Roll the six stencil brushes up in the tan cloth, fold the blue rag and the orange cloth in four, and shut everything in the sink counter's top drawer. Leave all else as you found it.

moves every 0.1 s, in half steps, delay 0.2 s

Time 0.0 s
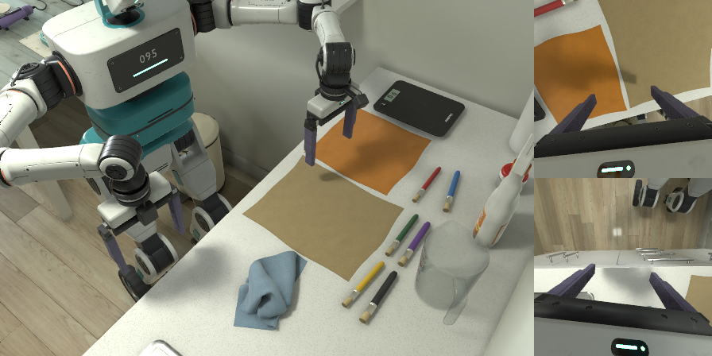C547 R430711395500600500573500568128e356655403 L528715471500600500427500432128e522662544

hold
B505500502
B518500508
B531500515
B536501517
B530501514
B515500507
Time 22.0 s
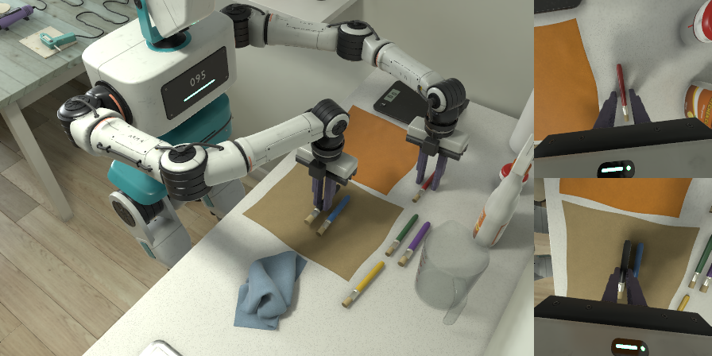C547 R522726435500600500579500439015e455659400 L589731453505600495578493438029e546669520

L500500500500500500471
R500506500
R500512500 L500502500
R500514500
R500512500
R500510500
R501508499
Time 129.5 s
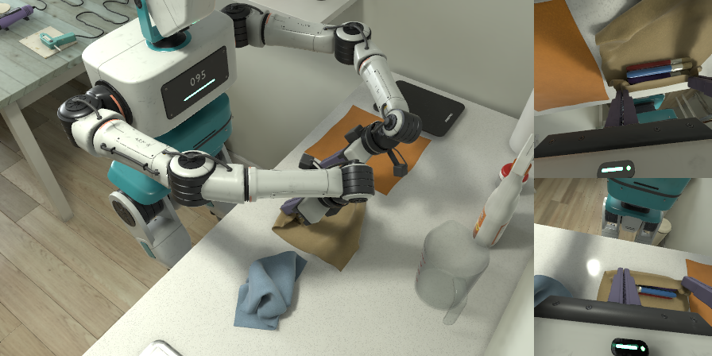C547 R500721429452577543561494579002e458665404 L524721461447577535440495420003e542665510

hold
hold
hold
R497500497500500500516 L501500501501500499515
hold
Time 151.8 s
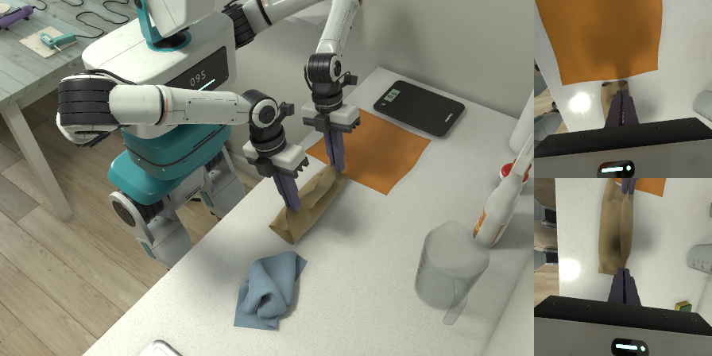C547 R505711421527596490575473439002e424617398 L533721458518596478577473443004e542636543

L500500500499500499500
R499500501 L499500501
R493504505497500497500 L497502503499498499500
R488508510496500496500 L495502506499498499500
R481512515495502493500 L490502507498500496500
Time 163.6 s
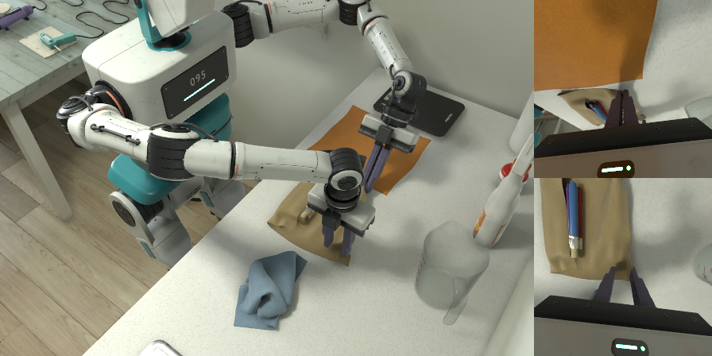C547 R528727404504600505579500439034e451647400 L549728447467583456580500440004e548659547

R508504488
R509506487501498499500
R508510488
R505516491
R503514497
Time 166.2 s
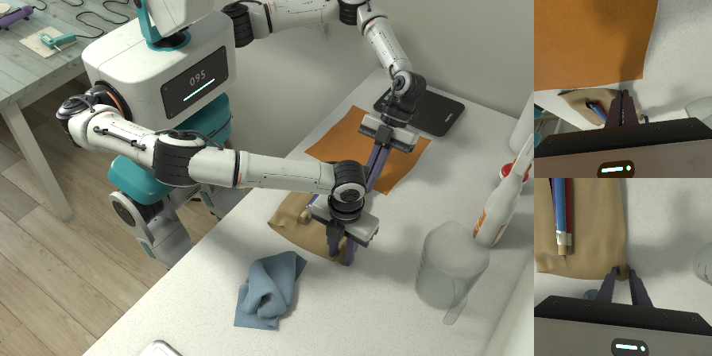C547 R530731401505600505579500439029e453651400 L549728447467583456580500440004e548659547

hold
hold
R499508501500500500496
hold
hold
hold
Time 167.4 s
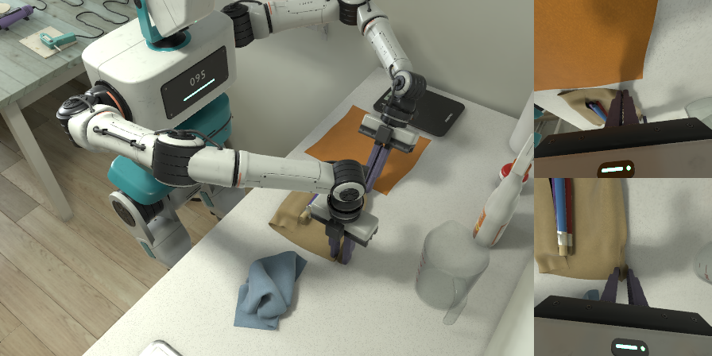C547 R530731401505600505579499439018e453651400 L549728447467583456580500440004e548659547

hold
hold
R497508500501500501496
hold
R499506499500500500500
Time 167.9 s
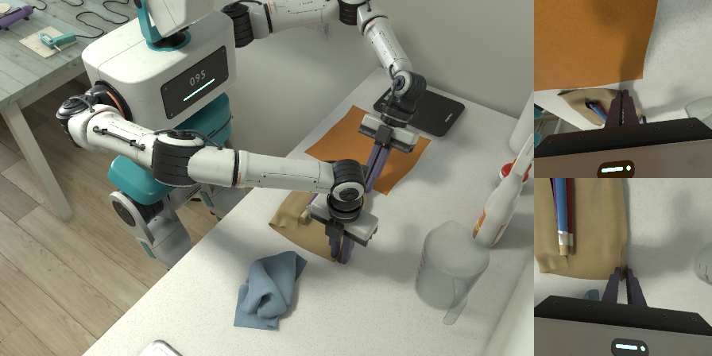C547 R529731401505600505579500439012e452651400 L549728447467583456580500440004e548659547

hold
R499508501500500500494
R496508502500500500494
hold
hold
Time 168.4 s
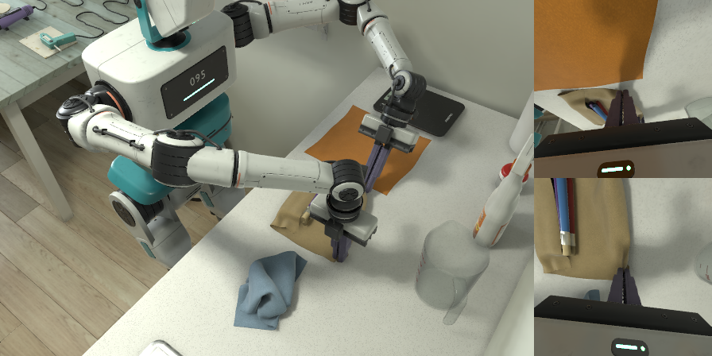C547 R529731401505600505579499439003e452651400 L549728447467583456580500440004e548659547

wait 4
R493500505500500500500 L499496501503500497500
R489490509499500499500 L494492503504500496500
R486476512498500496500 L489488503507500493500
R482466513498500496500 L487484505510500490500
R481462515498500496500 L486482506509500487500
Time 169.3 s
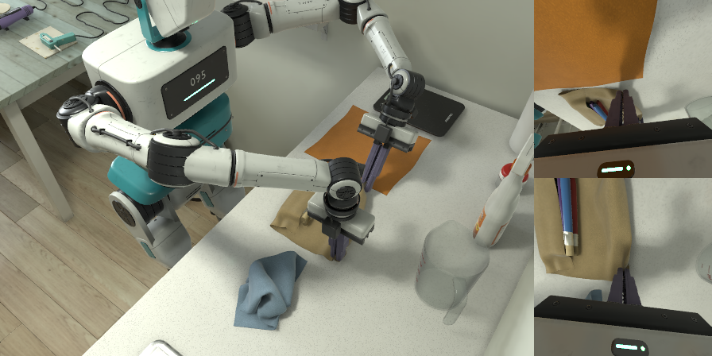C547 R528731402505600505579499439003e450648398 L548727447468585457580500440004e548658547

R481464515498500496500 L486484506509498487500
R478464518497500494500 L486484509508498488500
R475464521495502493500 L483482512508498488500
R471466522495502493500 L481480515508498486500
R467466524495500493500 L478478515506498484500
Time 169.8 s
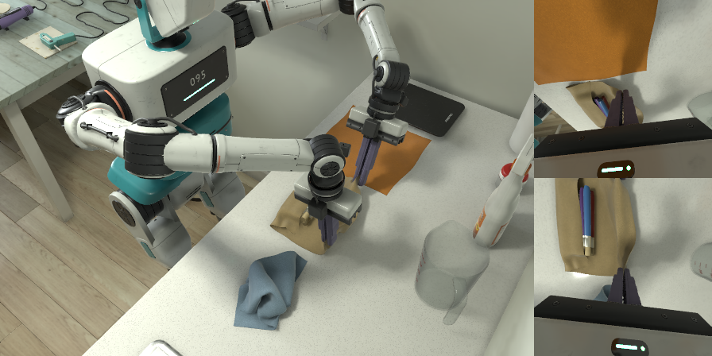C547 R523721407510599502579493439003e442639395 L545723449479591464580495440004e546650546

R467466524495500493500 L477478516506496484500
R468468525494500492500 L477480516508496486500e487464502
R467476527494502492500e463460507 L478486515508498486500e487466499
R464486527494502492500 L478492515505498486500e489472500
R464498527493500490500 L479500516502498486500
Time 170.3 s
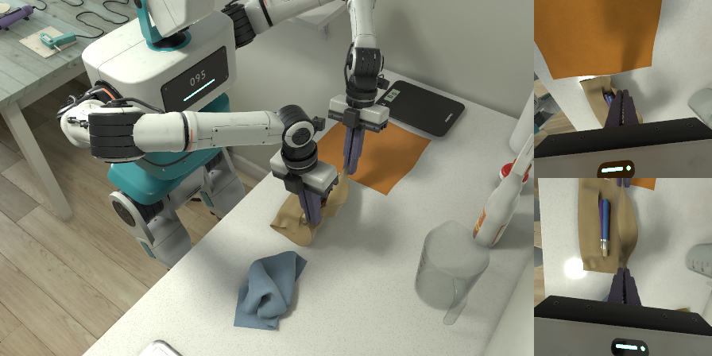C547 R514711413519598497578483439003e432628394 L539717453494595470581487442004e543642548

R464508527493500490500 L479506516502500486500
R463512528493502490500 L479510516502498486500
R464512527493502490500 L481510515502498486500
R468514525494500492500 L483508512501498487500
R471522522494500492500 L485510510501498490500
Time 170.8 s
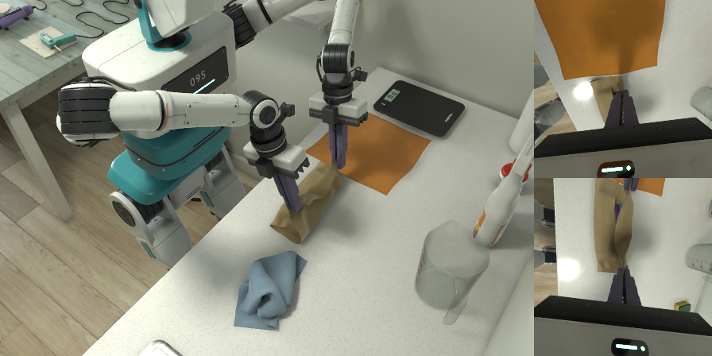C547 R504711421528595489574471440003e423619396 L533717458508596473579478443004e541636548

R477528519493502493500 L489512509500500492500
R479534516494502495500 L490514507498500493500
R481536515495500493500e515488522 L492514506498500493500
R482534513495500493500e516490523 L493514505500500494500
R485526510496500496500e516496518 L495510506500500494500
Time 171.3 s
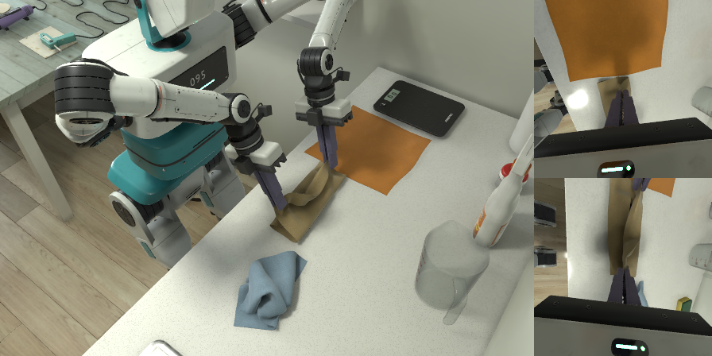C547 R496718427535592482571462441003e423614401 L529720461518595473577470444004e540633547

R490520507497500497500e513500512 L496508504
R496510504
hold
hold
R500500500
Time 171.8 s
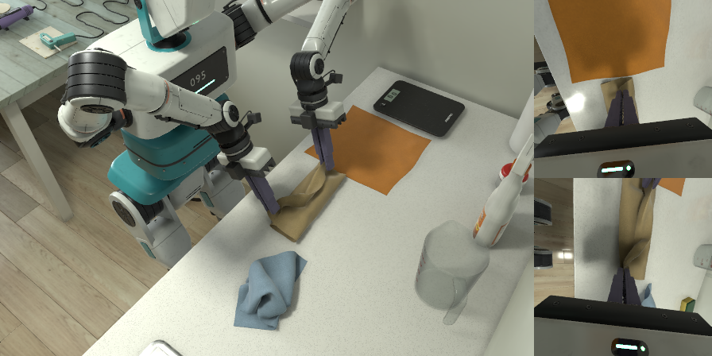C547 R493724429539590480569457442003e426613405 L527723462521594473576467444004e540633545

L500500500499498499500
L500500500499498499526
hold
hold
hold
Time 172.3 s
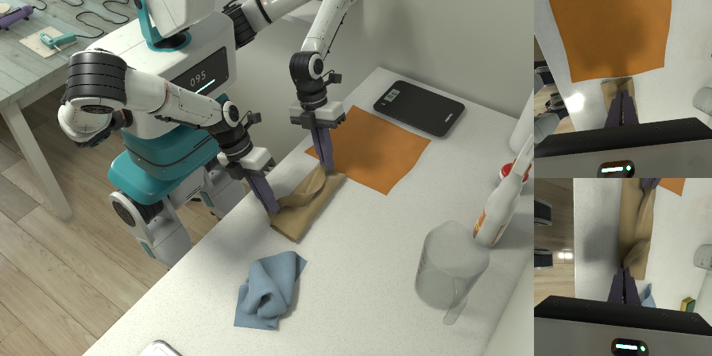C547 R493724429539590480569457442003e426613405 L527723462522594472576466445004e540633545

hold
hold
L503494503502500504504
L504488504503500508510
L509482505505500513500
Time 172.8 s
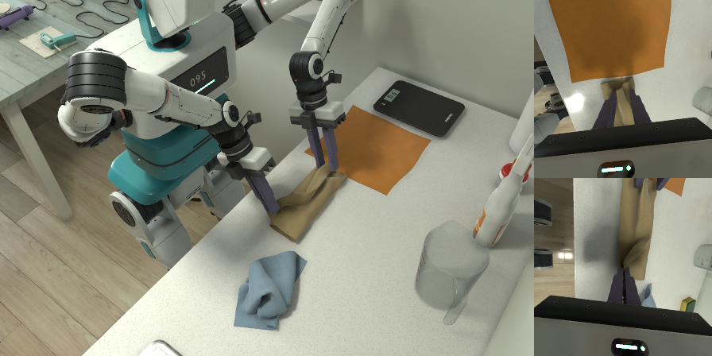C547 R493724429539590480569457442003e426613405 L527723462522594472576466445030e540633545

L512478505508502515504e499500516
L516480504509502519500e502504510
L519486504509502522504e506512505
L523490502509502522500
L523490502511504521500
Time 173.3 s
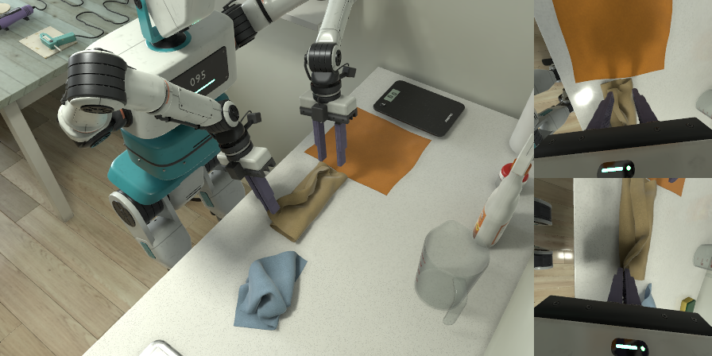C547 R493724429539590480569457442003e426612405 L530718463509597478579479443044e540634549

L518492501509504517500
L511494500505502513500
L506498500502500507500
L503500500501500501503
hold
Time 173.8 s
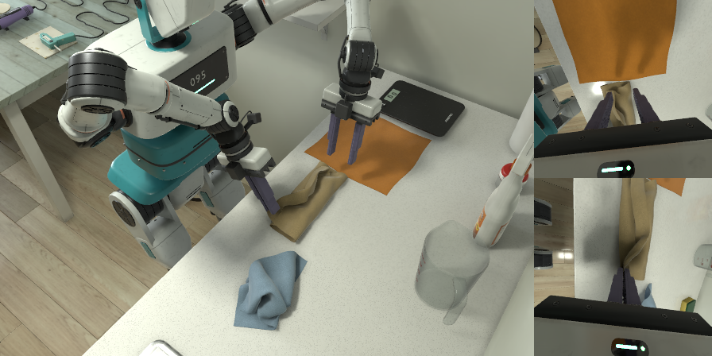C547 R493724429539590480569457442003e427612405 L535715463491598485580499440048e542638547

hold
hold
hold
hold
hold
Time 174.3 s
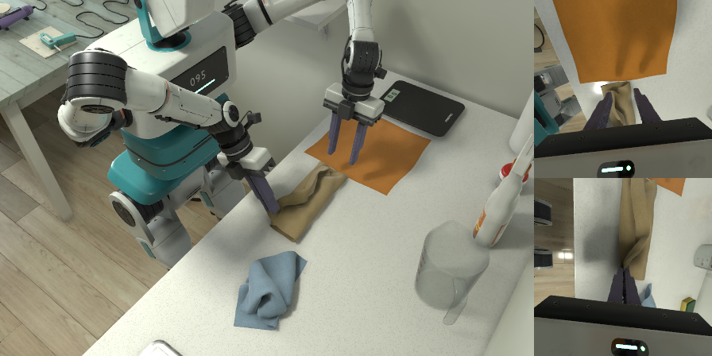C547 R493724429539590480569457442003e427612405 L536715463490599486580500439051e542638547

R496502502
R490504505501500501500
R485506508503500503500
R483508509504500504500
R482510511504500504500
R483512509504500504500
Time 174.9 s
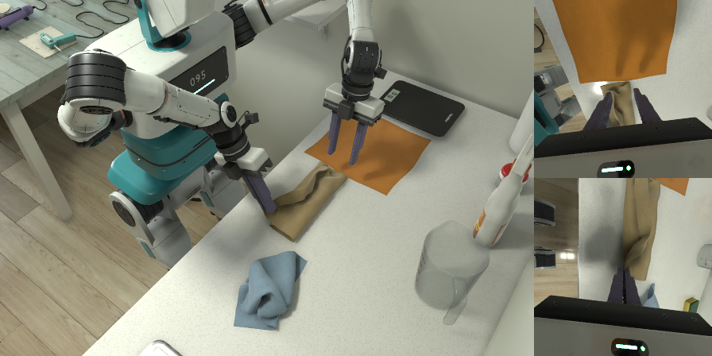C547 R491725431538591481570459442003e426613405 L536715463490599486580499439051e542638547

R485514508503498506500
R486516506505498507500
R490516505504500504500
R494512503503500503500
R496506502
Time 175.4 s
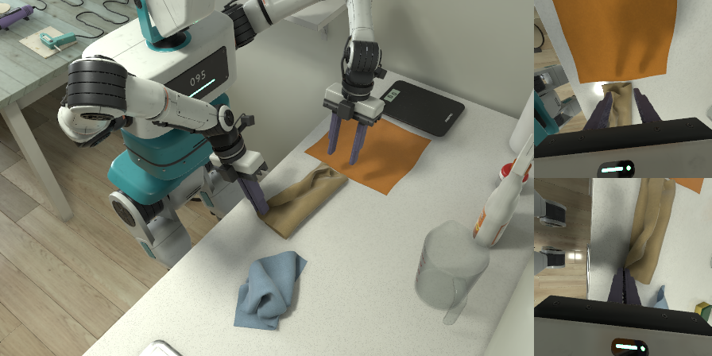C547 R486729433533593485572464441003e426614403 L536715463490599486580499439051e542638547

hold
hold
R500500500500500500523
hold
hold
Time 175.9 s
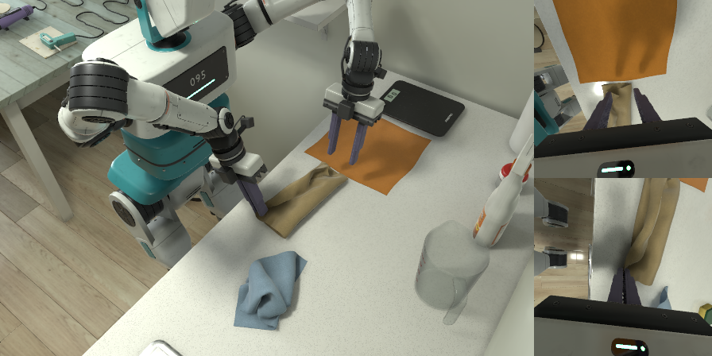C547 R486730433533593486573466441003e427615402 L536715463490599486580499440051e542638547

hold
hold
hold
hold
hold
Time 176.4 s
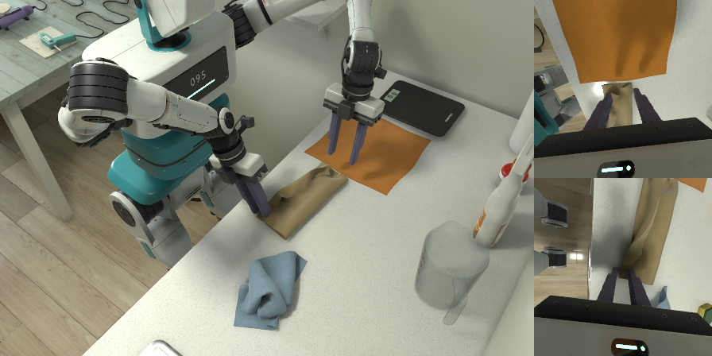C547 R486730433533593486573465441025e427615402 L536715463490599486580499440051e542638547

R497502503501500501500
R496500502 L500500500500502500500
R494496503503500503500 L501498499499510499500
R493488502503500503500 L504498496500518497503
R493482502502500504500 L505500491498524496500
R492482500503500506500 L505500491498528496506
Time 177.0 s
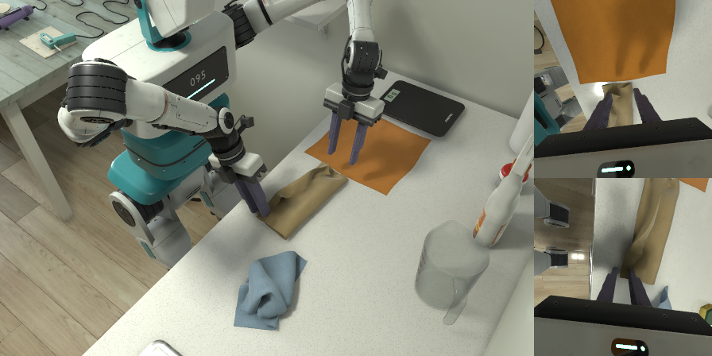C547 R485729433532594487573467440026e426615402 L536715463490598486578499437051e542638547

R490480499504500504500e476494494 L507498493498528496500
R488480495504500504503 L507498490498528496503
R488482489506500505500 L505498491498530496500
R491484483506498505509 L505500491498530496500
R491484478506498505500 L508500491498528496500e500498492
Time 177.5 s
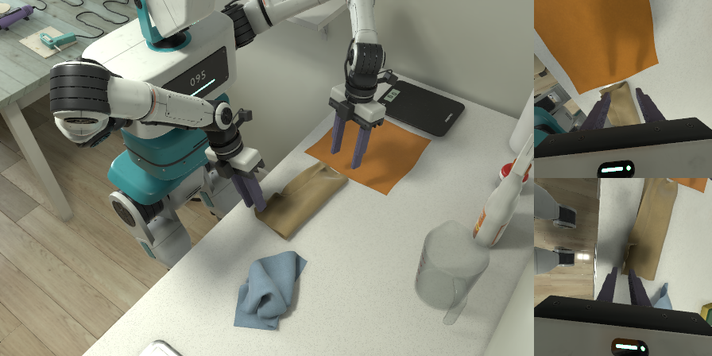C547 R482724433528595490574472439026e420614400 L537715461490599487559495419060e543639544

R489484474507498507506 L508498491497528494505
R488486469507500507500 L505498491497528494500
R488486469507500507506 L505500491498528496503
R489486471507500507500 L508500491498530496500
R490486469506498505505 L507500490498530496500
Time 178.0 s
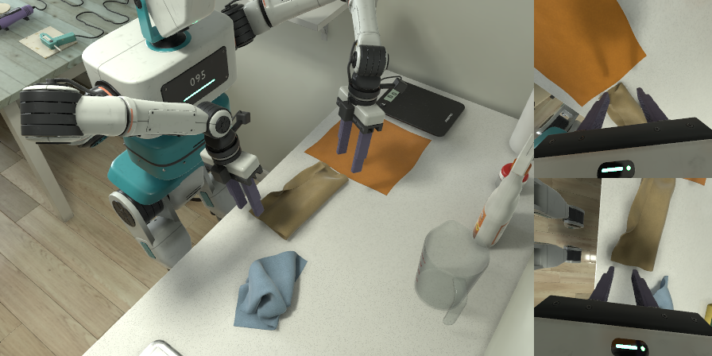C547 R480719426523597497576480439041e410618391 L539715458491599488533491406065e543640541

R489486468506498505500 L504498490498528496500
R489484468507500507506 L501500487498528496505
R489486471506500505500 L498502485498530496500
R492488473506498505507 L495504482498530496503
R492490476504500504500 L492504479498528496500
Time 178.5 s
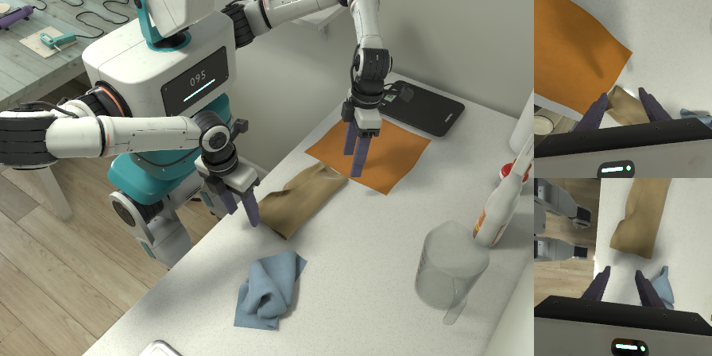C547 R476715418517598504578489438058e401624385 L540714456492599489505489401073e544642538

R492494479502500504506 L491504478498528496503e496496472
R492496485502500504500 L489504476498528496500
R494498486503500503506 L491502478498528496503
R495498485 L491504478500530497500
R494498486500500503507 L491504478500530497500
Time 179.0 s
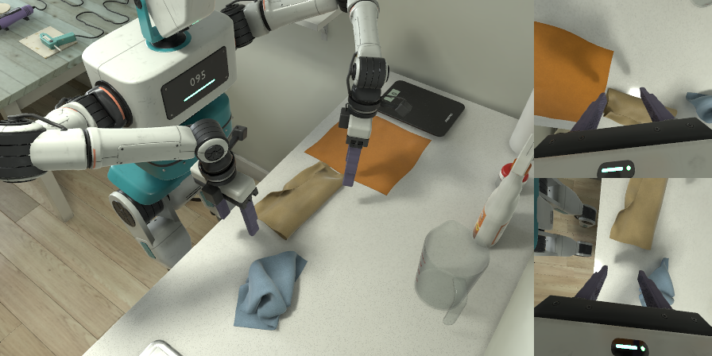C547 R474713412513599508579495438071e397627382 L538715450493599490477488403079e543642531

R494498486502500504500 L491504478498528496500
R494498486503500503506 L489506479498526496504
R494498486501500501500e491514492 L489510482498524496500
R494500486500498503507e495516490 L490516488500518497500
R494500486 L490522493499512499500
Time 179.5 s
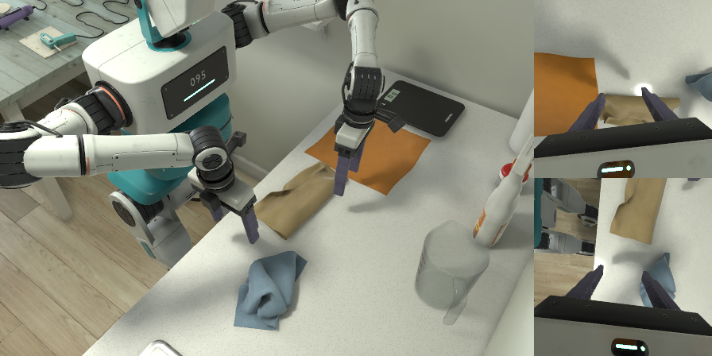C547 R472712408511599510579498439090e394629381 L536717444493599491451489414086e543644524

R497498489501500501503 L490524496499510499500
R497498492 L490520499
R497500494501500501500 L493514499500502500500
L497506500
hold
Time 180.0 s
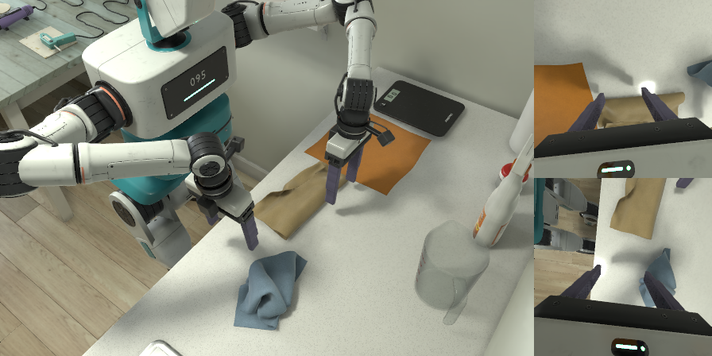C547 R471712404509599511579500439100e393631380 L533722442494599491440490420086e543646522

hold
hold
L497498503504502504500
L493494505509502511500
L492492506513502518500
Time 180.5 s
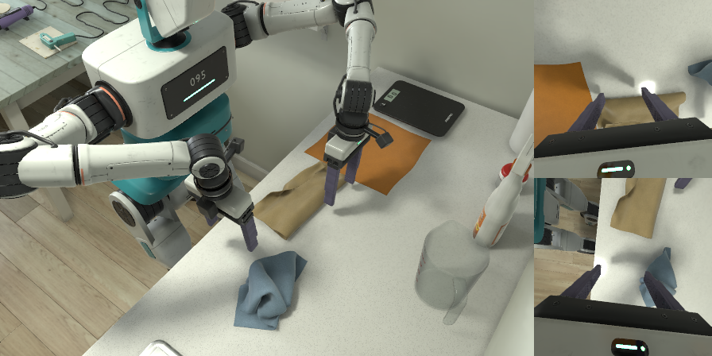C547 R471712404509599512579500439100e393632380 L532723442494599492440490421086e543646522

L489490509518502522500
L488490510519504523500
L485492510516504523500
L479498514516502523500
L475502518515502522500
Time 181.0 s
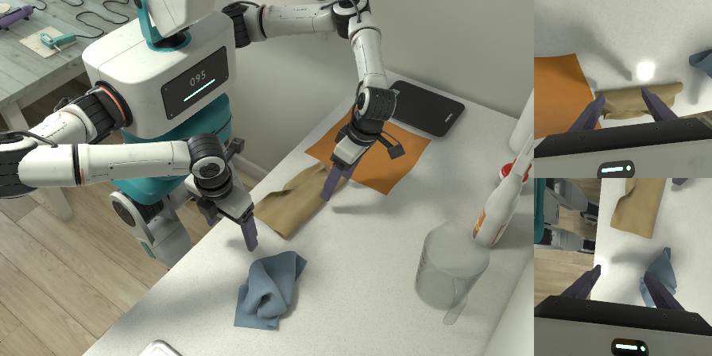C547 R471712404509599511579500439100e393632380 L529720444475597507440490421086e542649515

L474508519514504521500e497516486
L474510522512504519500e498514487
L477512519510502515500
L481512515506500508500
L485512510
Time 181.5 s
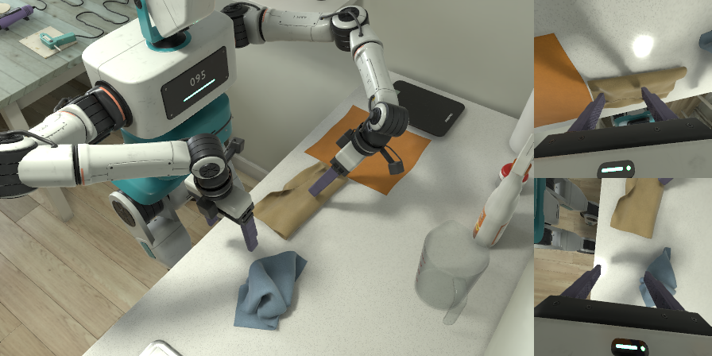C547 R471712404509599512579500439100e393632380 L523722449457588520440488421086e541655510

L488512510501500501500
L488512510
L489512509501500499500
L489510509503500497500
L488510510507500495500
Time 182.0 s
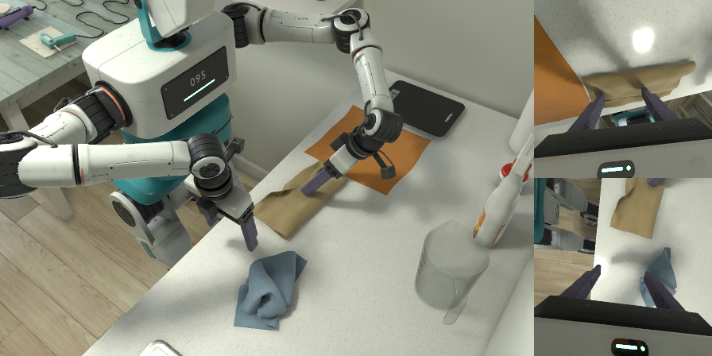C547 R471712404509599512579500439100e393632380 L518725452454586522440488421086e542657511

L486510509508500494500
L486508509507500495500
L486506512507500495500
L485508513507500495500
L484512515507500495500
